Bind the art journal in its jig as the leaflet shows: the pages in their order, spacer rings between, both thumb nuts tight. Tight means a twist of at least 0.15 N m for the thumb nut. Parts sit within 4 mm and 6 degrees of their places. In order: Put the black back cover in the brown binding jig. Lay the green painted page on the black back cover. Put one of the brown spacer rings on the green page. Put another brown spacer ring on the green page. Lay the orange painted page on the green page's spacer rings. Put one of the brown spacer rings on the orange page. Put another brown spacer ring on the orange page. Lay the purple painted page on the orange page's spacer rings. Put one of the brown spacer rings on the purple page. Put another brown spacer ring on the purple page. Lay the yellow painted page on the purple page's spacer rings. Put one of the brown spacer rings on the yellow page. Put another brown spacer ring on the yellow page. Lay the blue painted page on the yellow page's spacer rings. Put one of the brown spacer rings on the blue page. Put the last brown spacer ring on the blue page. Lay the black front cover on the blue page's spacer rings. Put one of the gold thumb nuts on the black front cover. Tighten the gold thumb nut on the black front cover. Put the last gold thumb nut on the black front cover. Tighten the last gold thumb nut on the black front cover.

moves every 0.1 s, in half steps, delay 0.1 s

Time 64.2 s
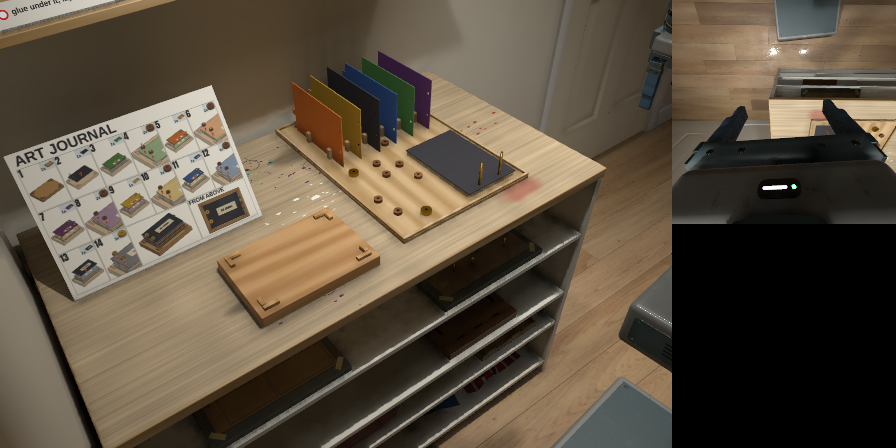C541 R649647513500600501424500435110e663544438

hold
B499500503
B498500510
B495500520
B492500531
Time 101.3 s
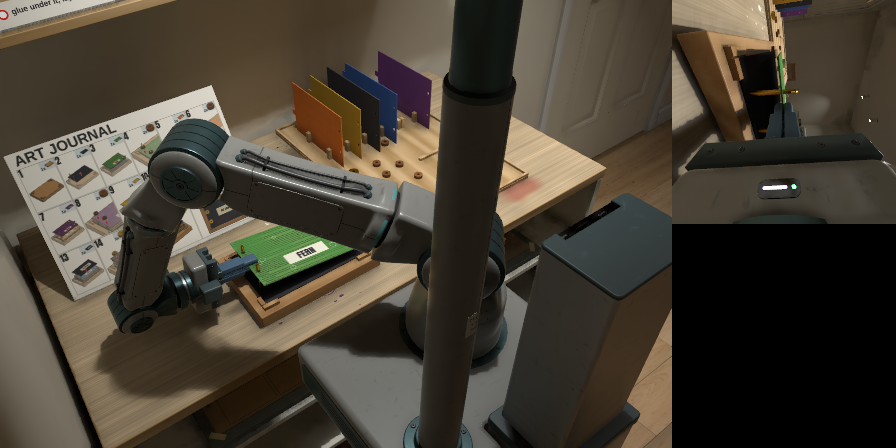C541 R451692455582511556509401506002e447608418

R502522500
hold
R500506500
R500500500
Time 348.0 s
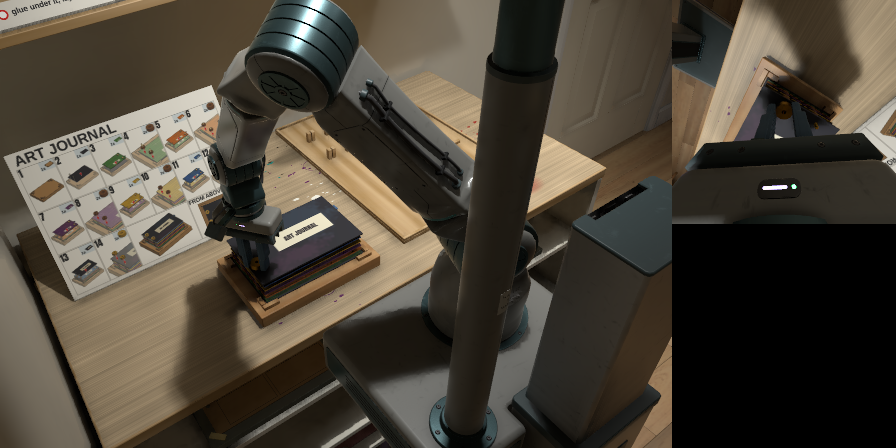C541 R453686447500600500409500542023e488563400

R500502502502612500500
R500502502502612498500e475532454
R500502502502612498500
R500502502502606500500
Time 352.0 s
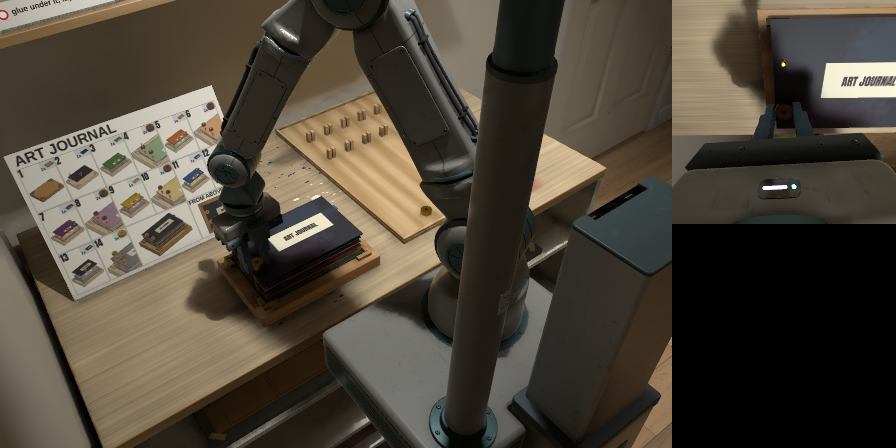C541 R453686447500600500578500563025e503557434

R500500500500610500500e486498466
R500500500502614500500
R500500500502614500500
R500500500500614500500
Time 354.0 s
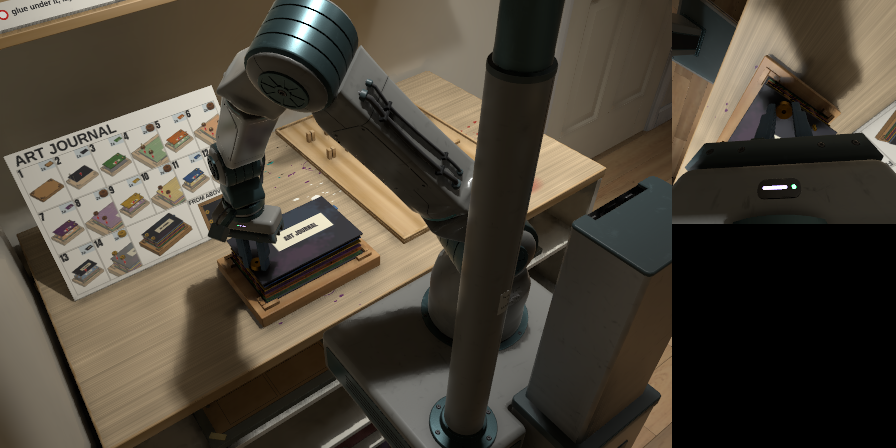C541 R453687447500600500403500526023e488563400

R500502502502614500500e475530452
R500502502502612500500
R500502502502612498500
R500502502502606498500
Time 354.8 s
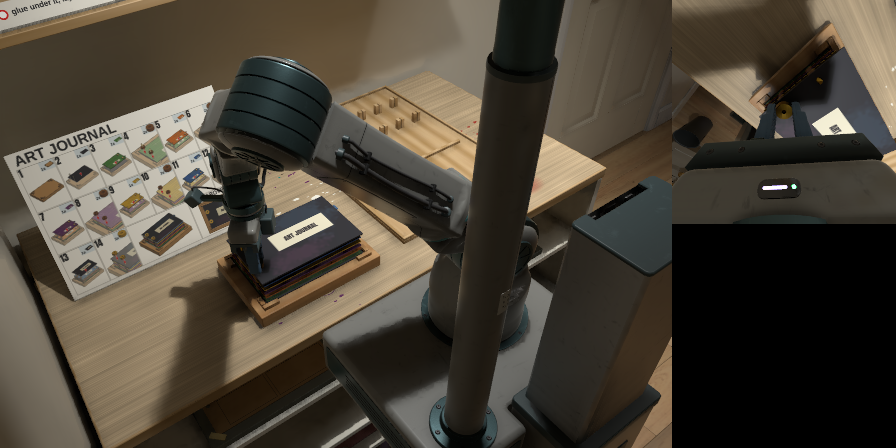C541 R453687447500600500503500600023e481572385

hold
hold
R500502502500456500515e505492511
R500502502500412500511
R500502500500392500500
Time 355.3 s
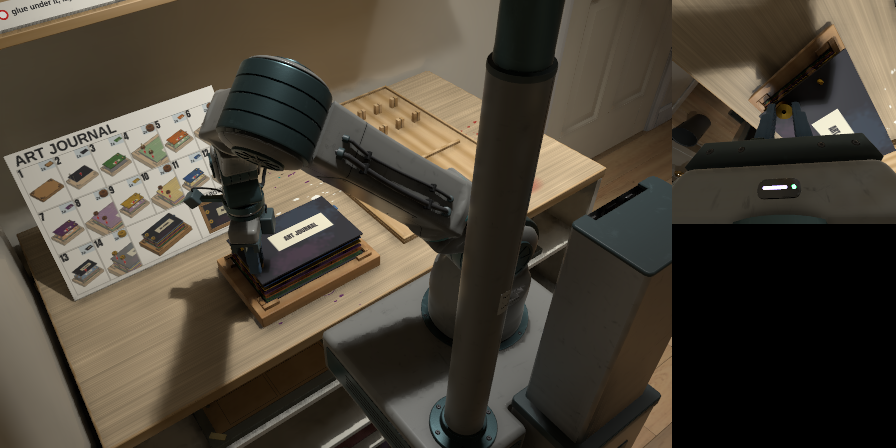C541 R453687447500600500492500600028e481571386

R500500500500392500500
R502500500498394500500e519476539
R500500500498394500500
R500500500500394500500
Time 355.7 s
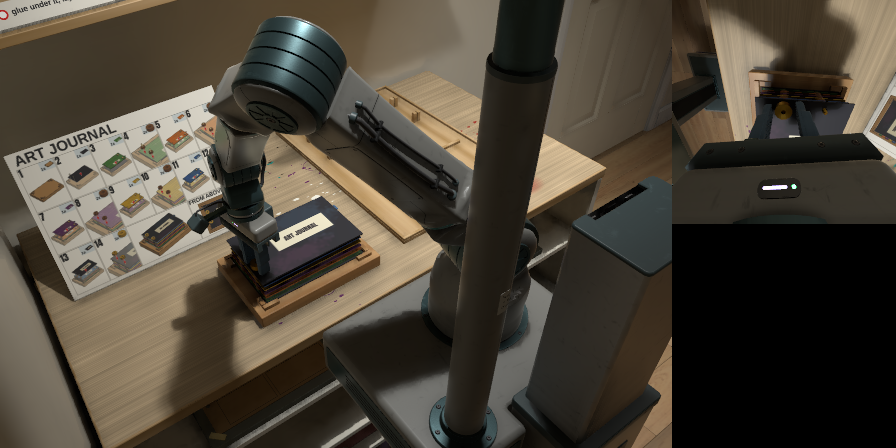C541 R453687447500600500424500565034e485566395

R500498500500394500500
R502498500498394500500
R500500500498394500500
R500500500498392500500e513488532
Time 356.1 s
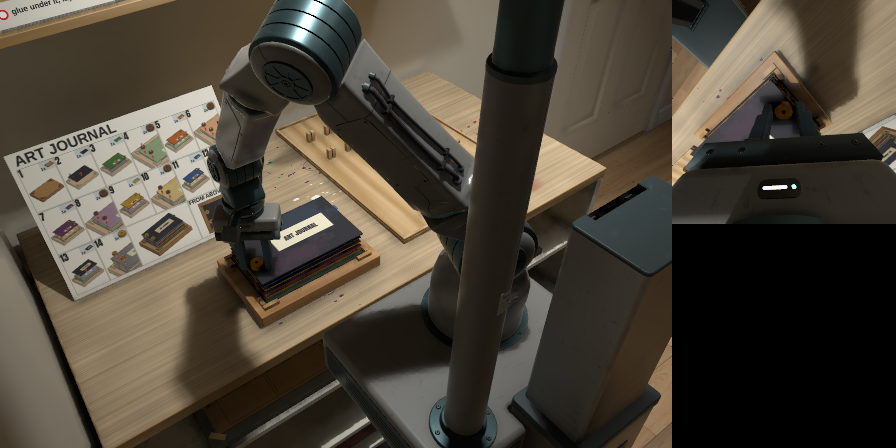C541 R453687447500600500400500502034e490561403

R500498500500392500500
R500500500500394500500
R500500500498394500500
R500500500498394500500
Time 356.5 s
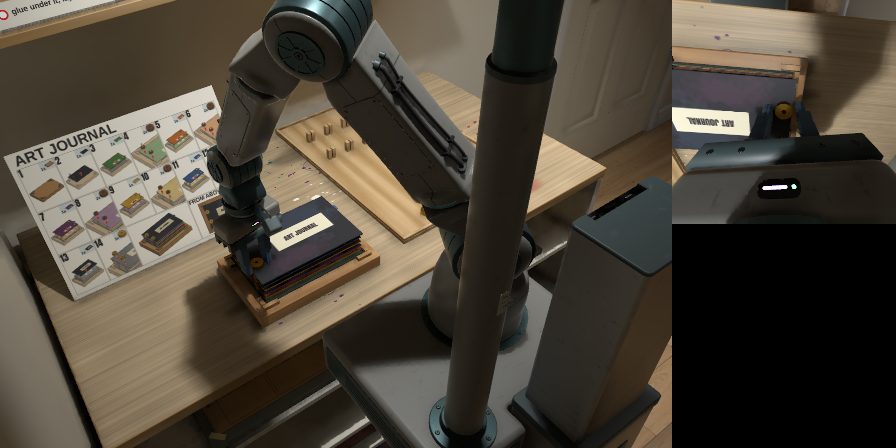C541 R453687447500600500428500430034e493559410

R502498500500394500500
R502498500500394500500
R500500500498394500500e510496526
R500500500498394500500
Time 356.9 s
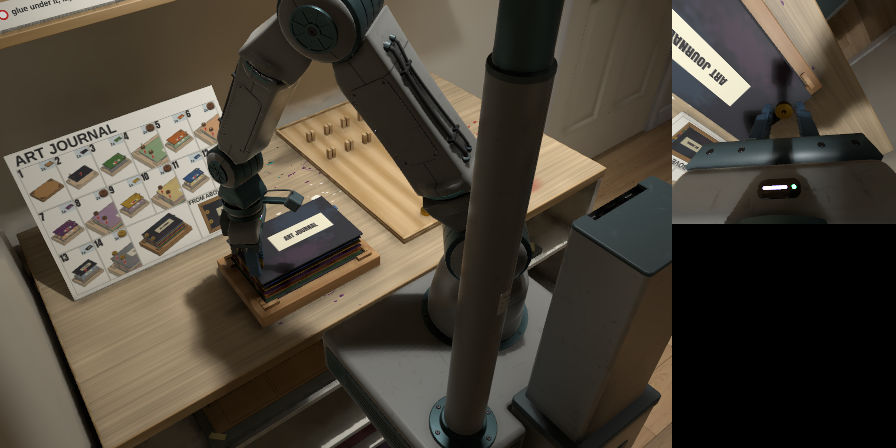C541 R453687447500600500508500400034e496557418

R500500500500394500500
R500500500500394500500
R500500500498394500500
R500498500498394500500
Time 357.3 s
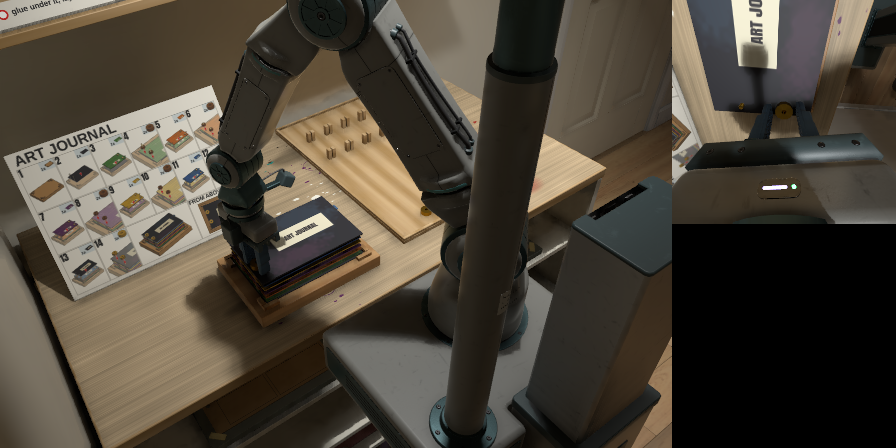C541 R453687447500600500570500428034e498557424

R500498502498394502500e512498524
R500500500500394502500
R500500500500394500500
R500500500500394500500
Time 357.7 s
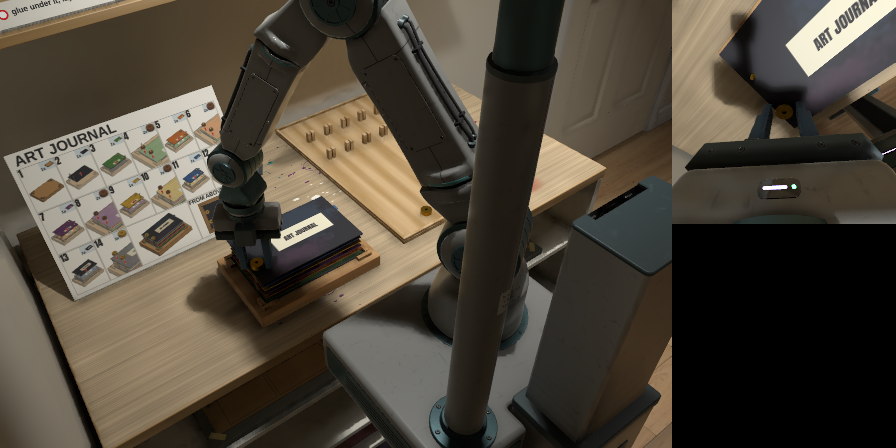C541 R453687447500600500600500498034e501556429

R500500500498402500500
R500500500498438500500
R500500500500484500467
R500500500500544500500
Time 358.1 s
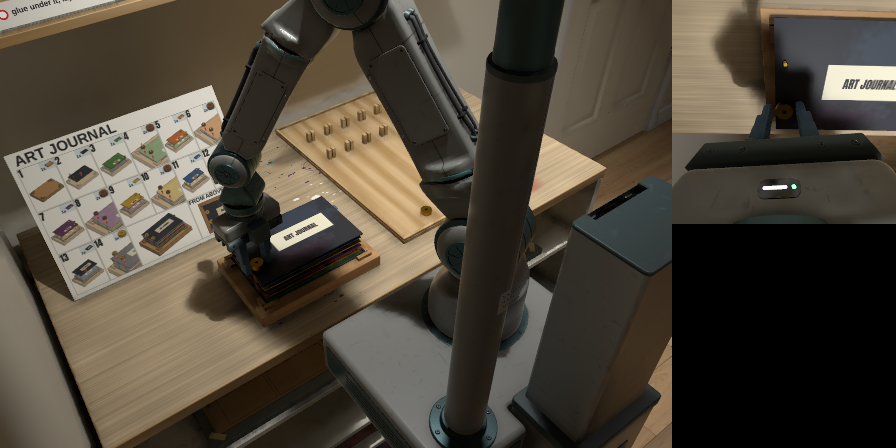C541 R453687447500600500574500567034e503557435

R502500500500590500500
R500500500500610500500
R500500500502614500500e485498462
R500500500502614500500
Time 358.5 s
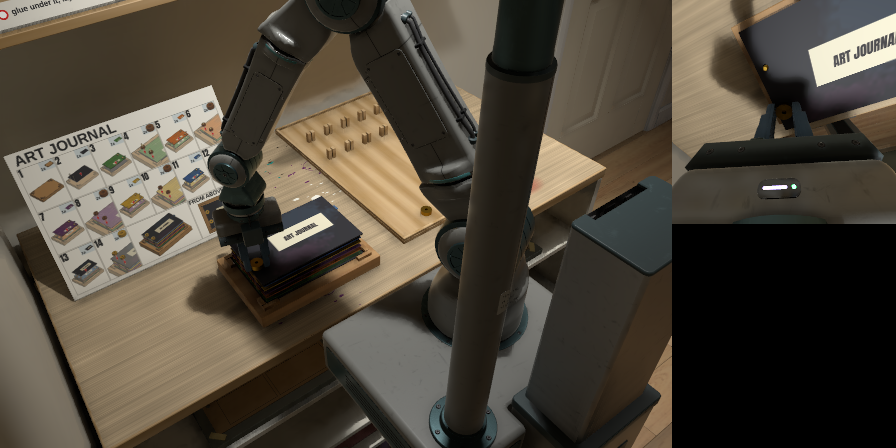C541 R453687447500600500595500532023e502556432

R500500500502614500500
R500500500500614500500
R500500500500612500500
R500500500500612500500e484504465
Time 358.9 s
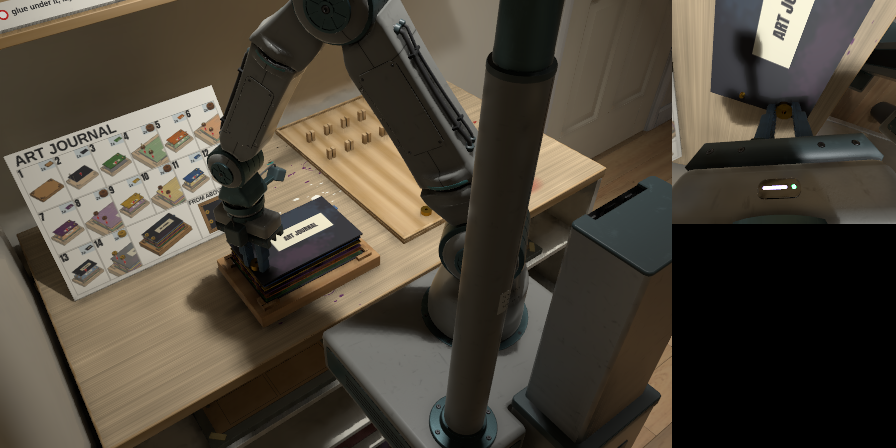C541 R453687447500600500581500441023e499556425

R500502500502614498500
R500502500502614498500
R500502500500614500500
R500502500500614500500
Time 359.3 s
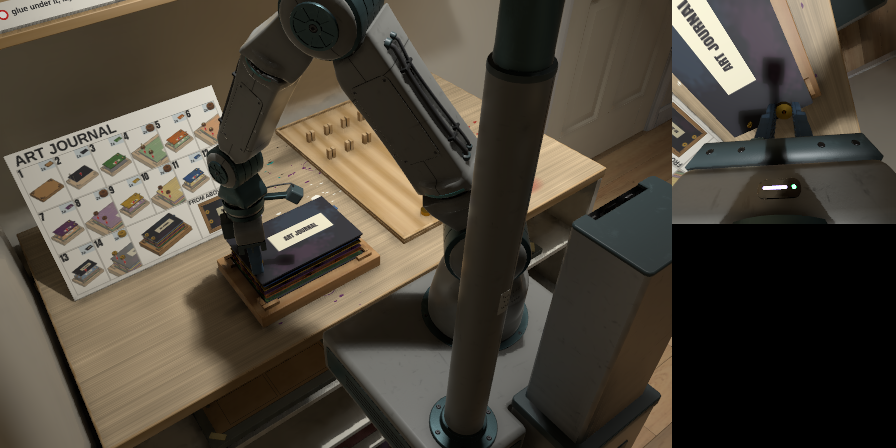C541 R453687447500600500511500401023e496557417

R500502502502612500500
R500502502502612500500e483512461
R500502502502614500500
R500502502502614500500
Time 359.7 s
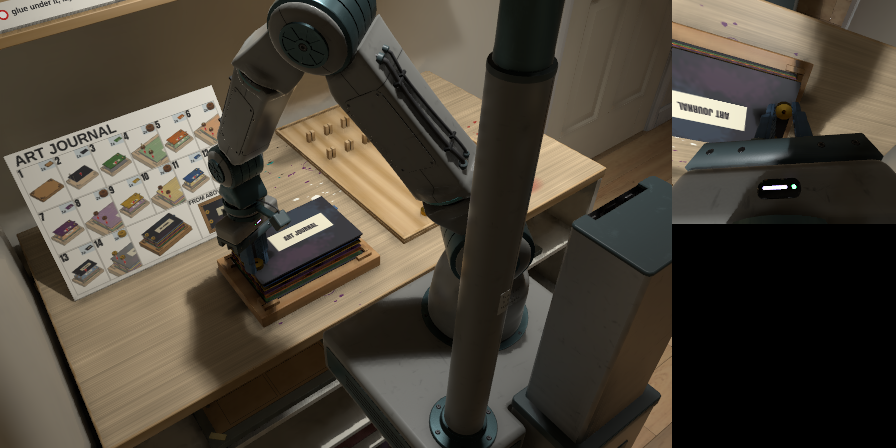C541 R453687447500600500434499425023e493559411

R500502502502614498500
R500502502502614498500e476518456
R500502502502612498500
R500502502502612500500
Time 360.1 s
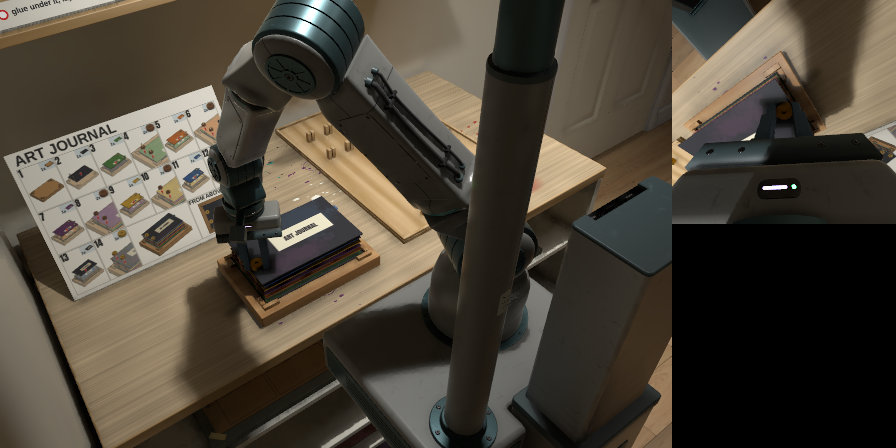C541 R453687447500600500401500489023e489562402

R500502502502614500500e477526454
R500502502502614500500
R500502502502614498500
R500502502502614498500
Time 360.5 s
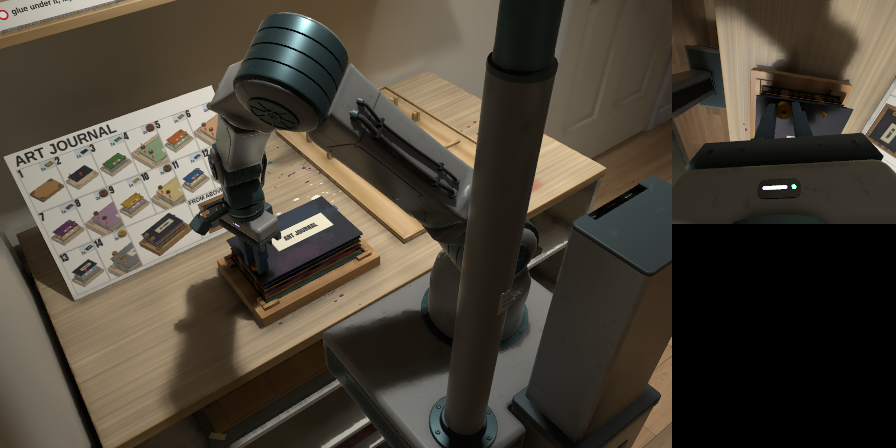C541 R453687447500600500425500566023e485566393

R500502502502606500500e478536456
R500502502502566500500
R500502502502524500500
R500502502500504500500
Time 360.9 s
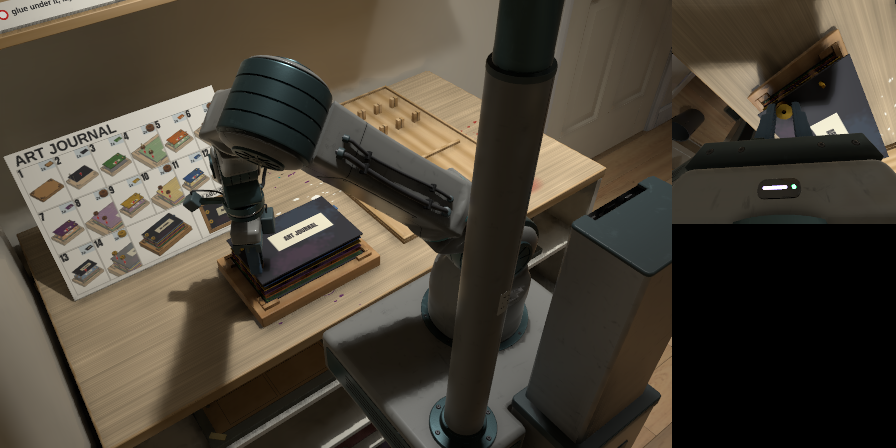C541 R453687447500600500493500600023e481572385

hold
hold
R500502502500456500514
R500502502500412500511
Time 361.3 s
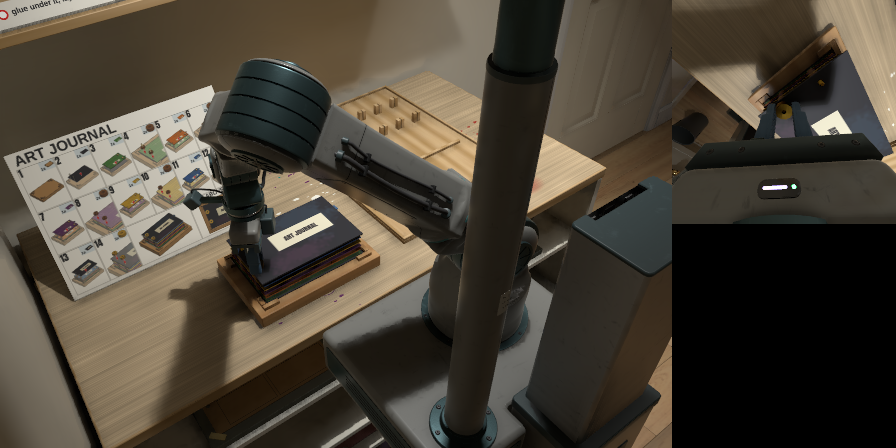C541 R453687447500600500498500600023e481572385

R500502502500392500500
R502500500500392500500e519474539
R502500498498394500500
R500500500498394500500
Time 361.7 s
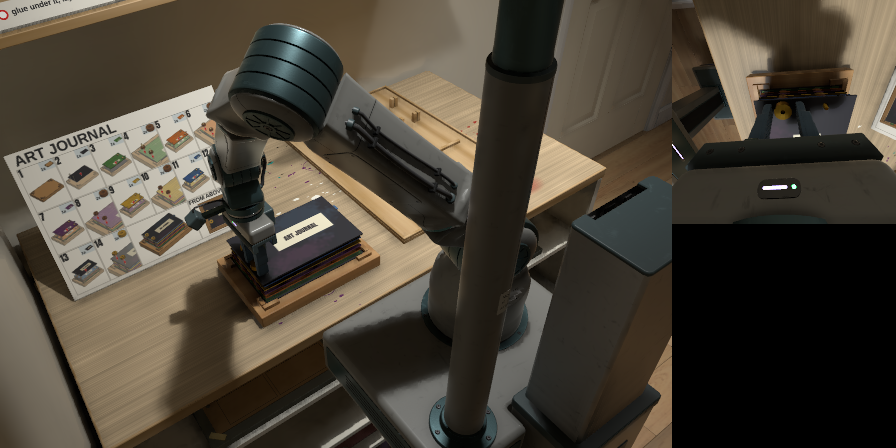C541 R453687447500600500434500575034e485567393

R500498500500394500500
R500498500500394500500e518482533
R500500500498394500500
R500500500498394500500
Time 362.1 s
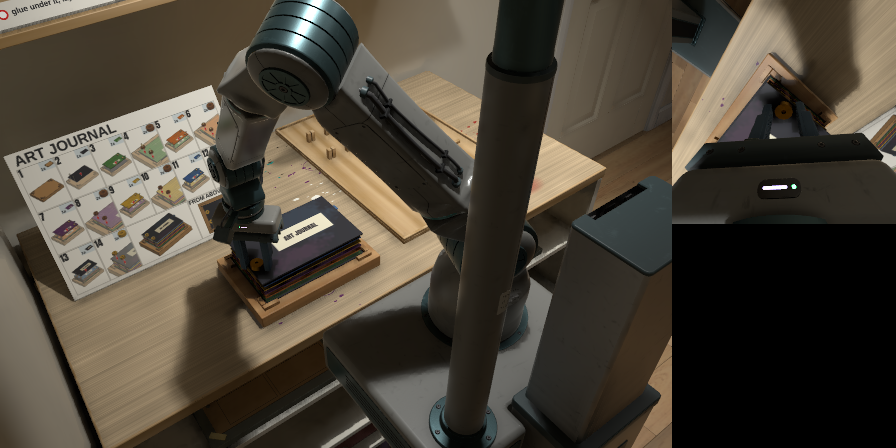C541 R453687447500600500400500506034e489562401

R502498500500394500500
R502498500500392500500
R500500500498392500500e511492530
R498500502498394500500
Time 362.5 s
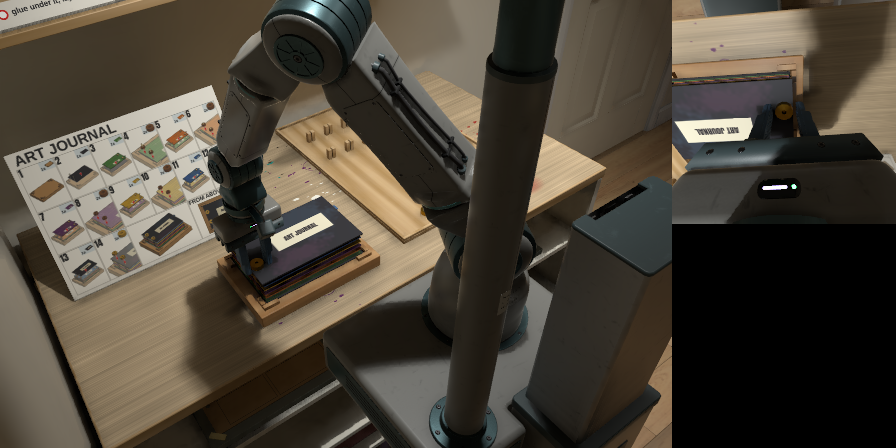C541 R453687447500600500425500433034e492559410

R500500500500394500500
R502500500500394500500
R500500500500394500500
R500500500498394500500
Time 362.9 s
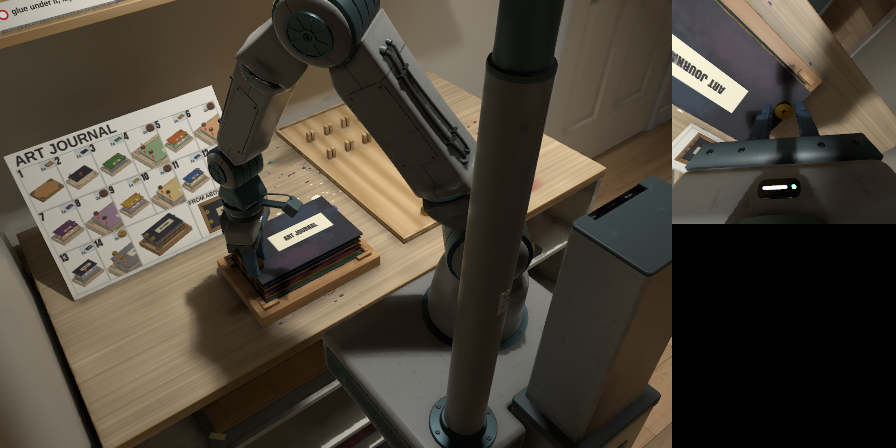C541 R453687447500600500494500400034e495558416

R500500500498394500500
R500498500500394500500
R500498500500394500500e511498522
R500500500498394500500
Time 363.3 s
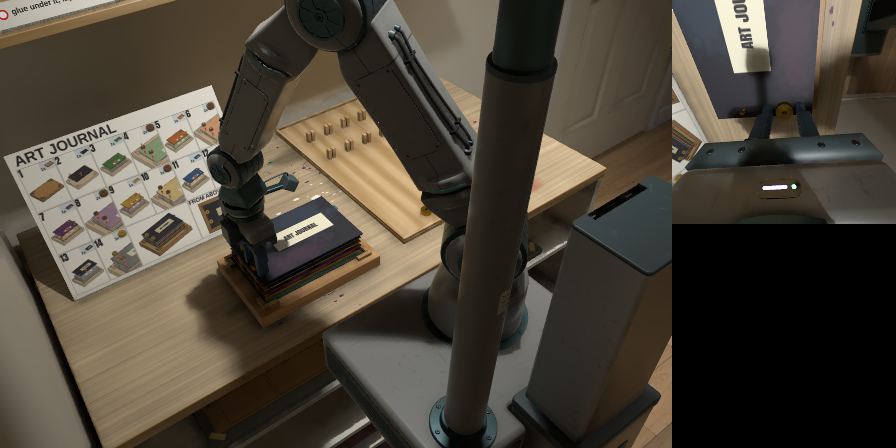C541 R453687447500600500567500425034e498557423

R500500500498394500500
R500500502500394502500
R500498500500394502500
R500500500498394500500e510500525
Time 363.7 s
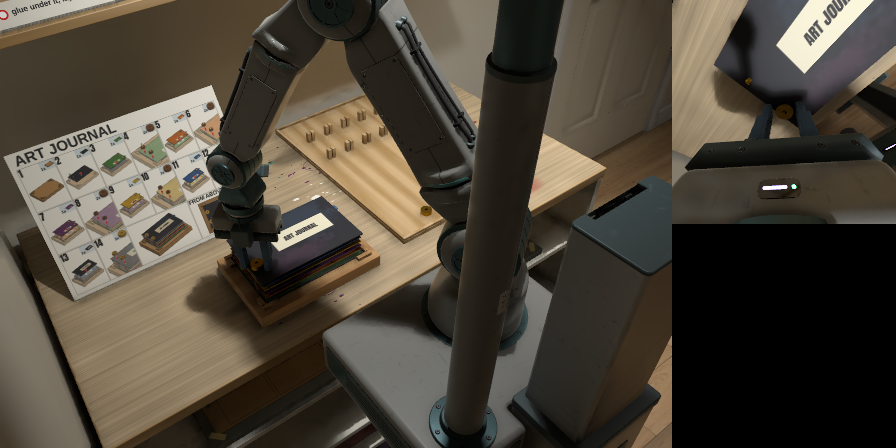C541 R453687447500600500599500485034e500557429

R500500500498394500500
R500500500500402500500
R502500500500438500500
R502500500500484500467
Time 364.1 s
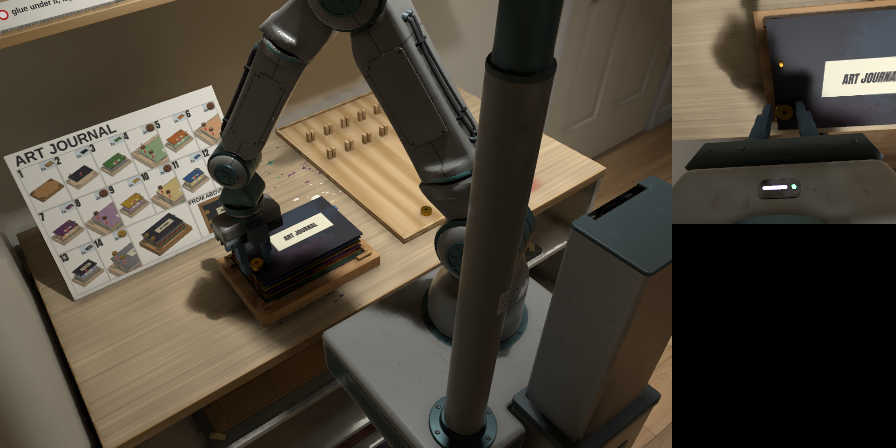C541 R453687447500600500576500565034e503557434

R500500500500544500500
R500500500500590500500
R500500500500610500500
R500500500500614500500
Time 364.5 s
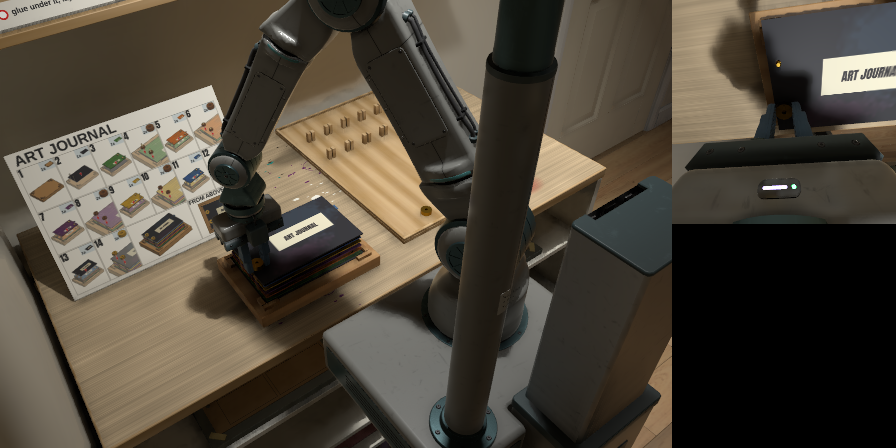C541 R453687447500600500589500546023e502557433

R500500500502614500500e485500462
R500500500502614500500
R500500500502614500500
R500500500500614500500
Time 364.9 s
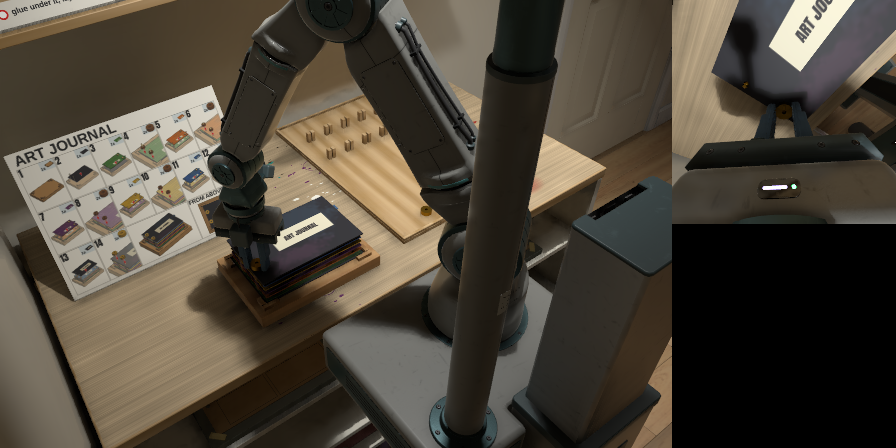C541 R453687447500600500594500465023e500556426

R500500500500612500500
R500502500500612500500e482504465
R500502500502614498500
R500502500502614498500
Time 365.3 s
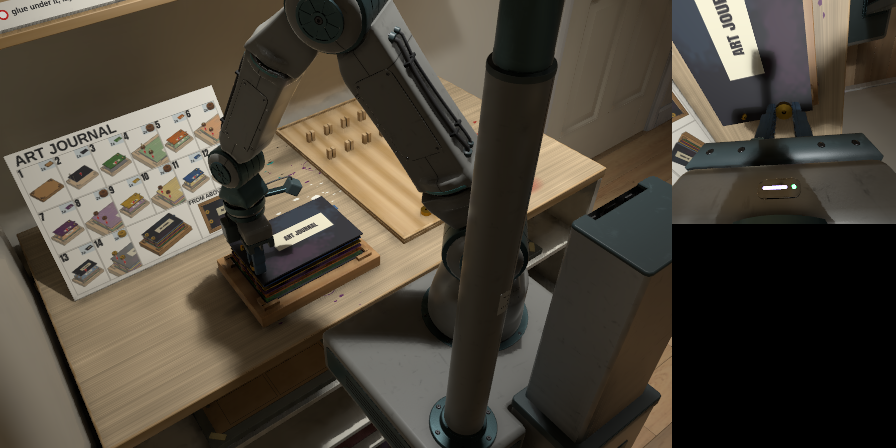C541 R453687447499600500537500407023e497557420

R500502500500614500500
R500502500500614500500
R500502500502612500500
R500502502502612500500e481512459
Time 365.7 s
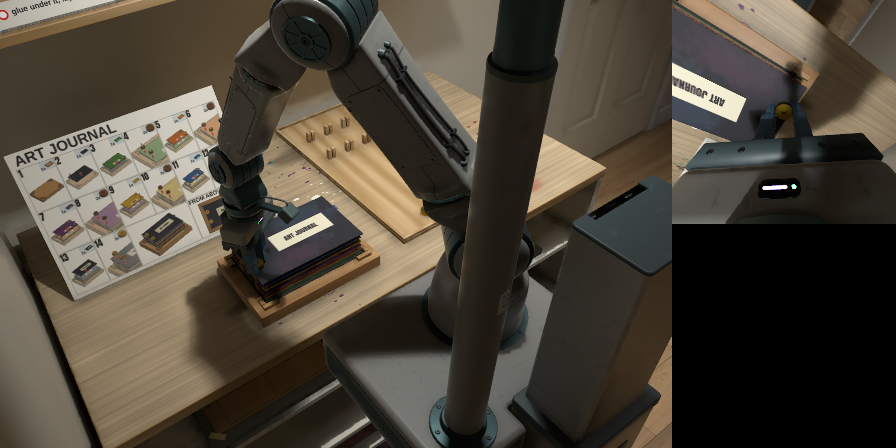C541 R453687447500600500465500406023e494558413

R500502502502614500500
R500502502502614498500
R500502502500614498500
R500502502502614500500e480520457
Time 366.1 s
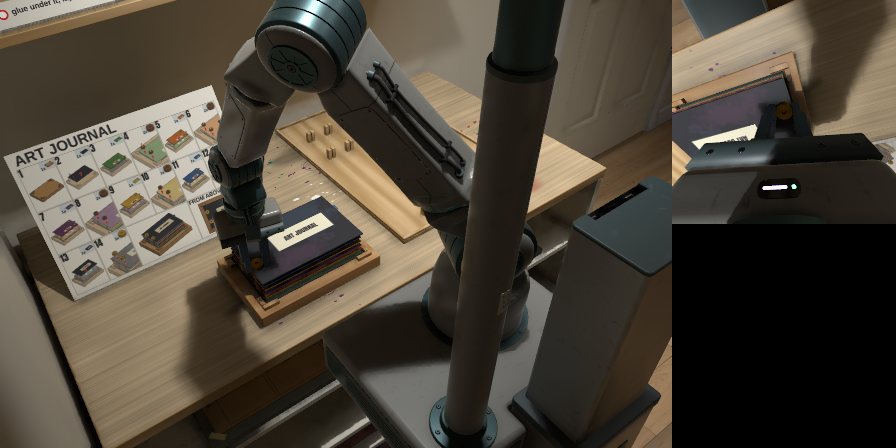C541 R453687447500600500407500463023e490561405

R500502502502614500500
R500502502502612498500
R500502502502612498500e475528454
R500502502502614500500
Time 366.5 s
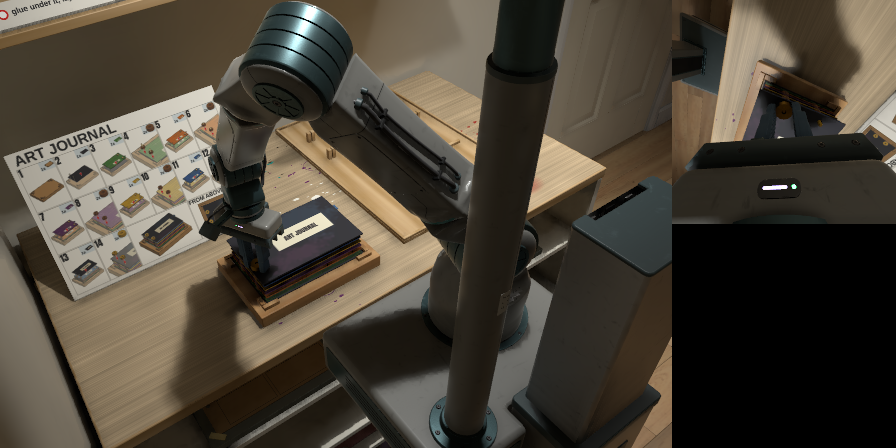C541 R453687447500600500410500545023e486565396

R500502502502614500500e475534452
R500502502502606500500
R500502502502568500500
hold
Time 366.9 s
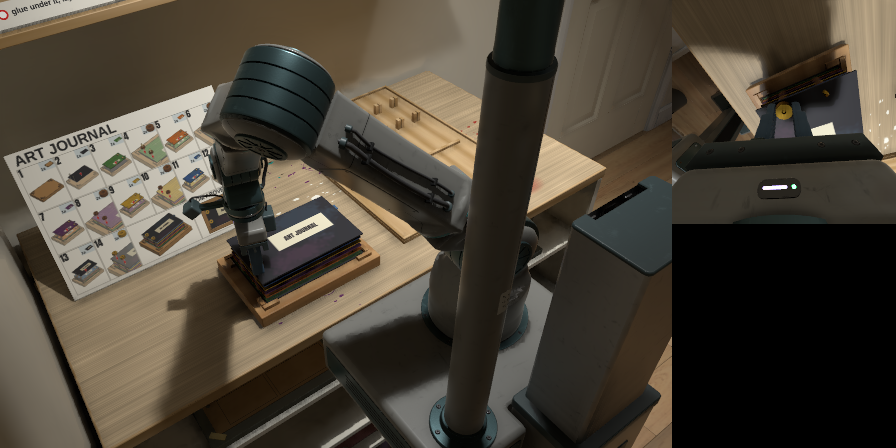C541 R453687447500600500472500596023e481571387

hold
hold
R500502502500456500515
R500502502500412500511
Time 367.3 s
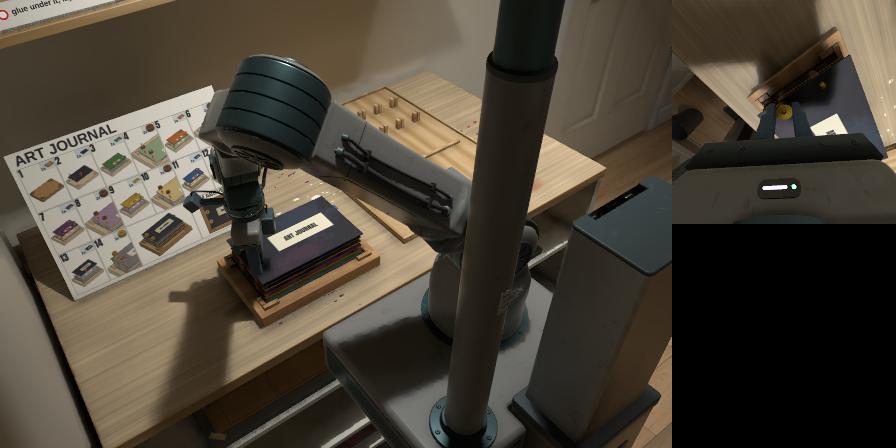C541 R453687447500600500492500600023e481572386

R500502502500392500500e518474535
R502500500500392500500
R502500498500394500500
R500498500500394500500
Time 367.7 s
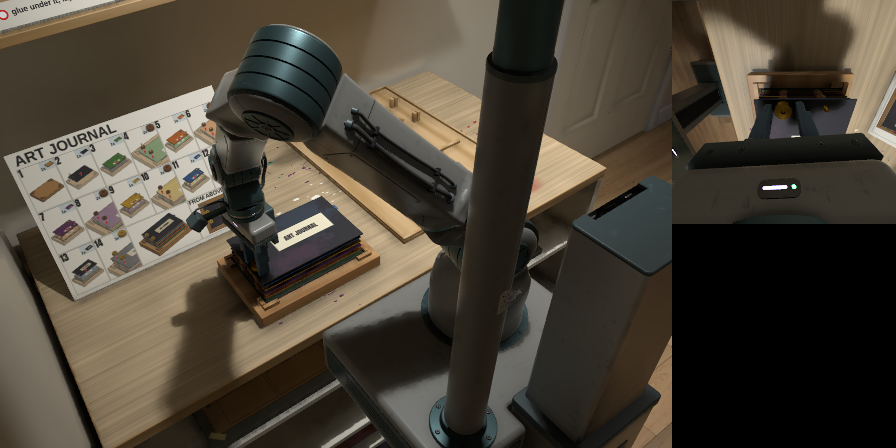C541 R453688447500600500437500577034e484567393

R500498500498394500500
R500500500498394500500e517484537
R500500500500394500500
R500500500500394500500
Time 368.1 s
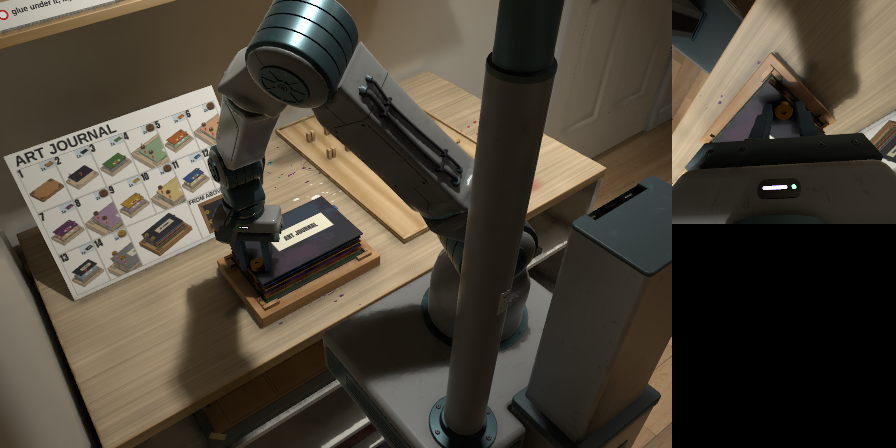C541 R453688447500600500400500501034e489562402

R500498500498394500500
R500500502498394500500
R500500500500394500500
R502500500500394500500e512492526
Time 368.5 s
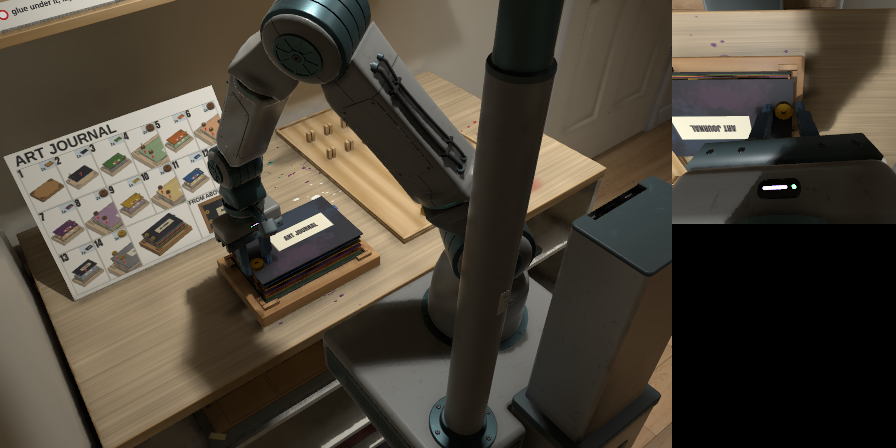C541 R453687447500600500429500430034e492559410

R502498500500394500500
R500500500498394500500
R500500500498394500500
R500500502500394500500
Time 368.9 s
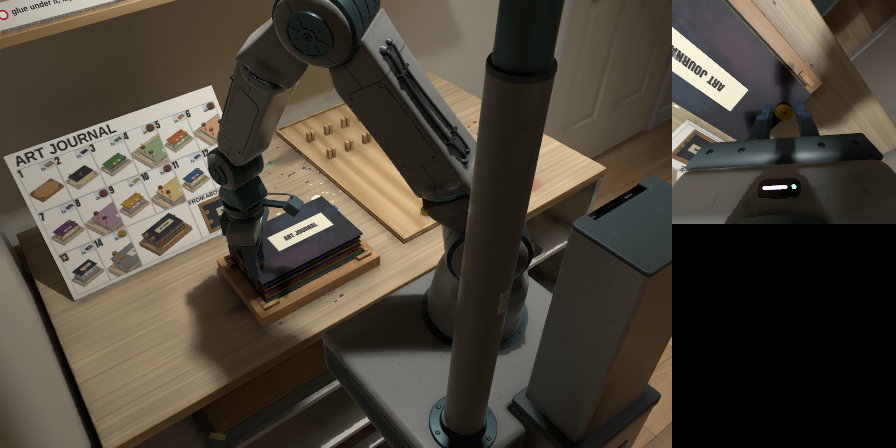C541 R453687447500600500500500400034e495558417

R500498500500394500500
R500498500498394500500e512498524
R500500500498394500500
R500500500500394500500
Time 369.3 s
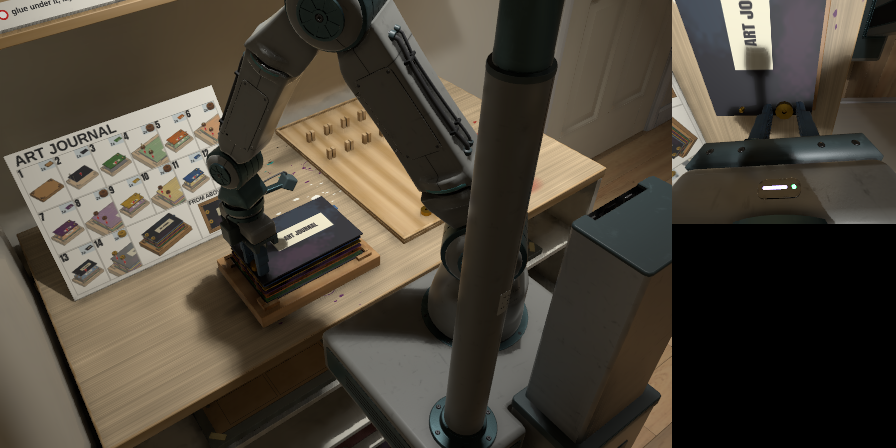C541 R453687447500600500563500422034e498557423

R500500500500394502500
R500500500498394502500
R500500500498394500500
R500498500500394500500
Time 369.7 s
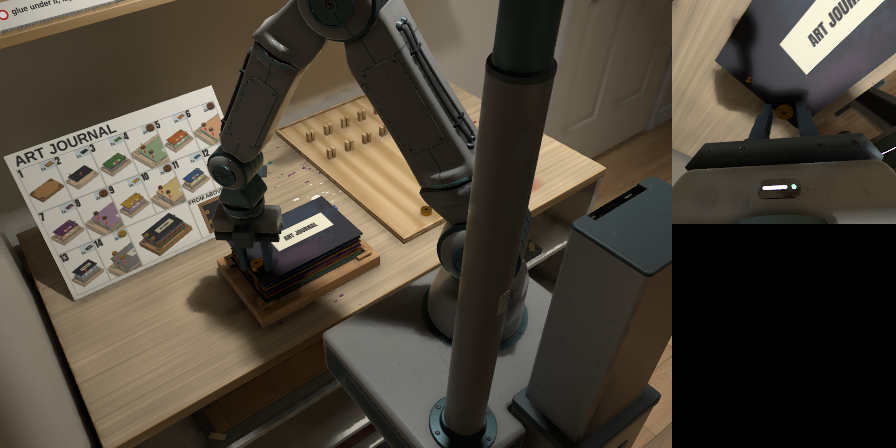C541 R453687447500600500600500500034e501557429

R500498500500394500500e510500525
R502500500500400500500
R500500500498436500500
R500500500498484500467
